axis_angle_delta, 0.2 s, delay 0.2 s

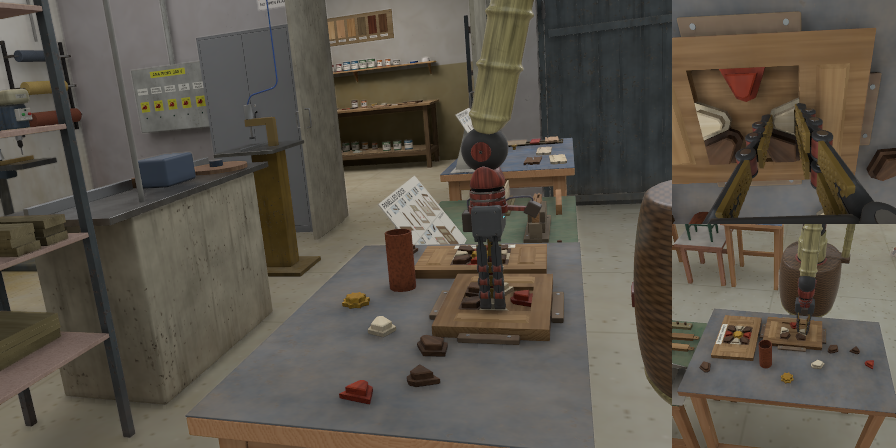R 440 32 45, 0 0 -100, -11 99 0, 28. Base. Camera 171 1156 469, 45 -86 -22, -89 -44 -11

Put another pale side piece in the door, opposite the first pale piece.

position: 0.0 0.0 0.0; rotation: 0.30 0.85 -0.44 0.1; gripper: 4.3
base: 0.0 0.0 0.0
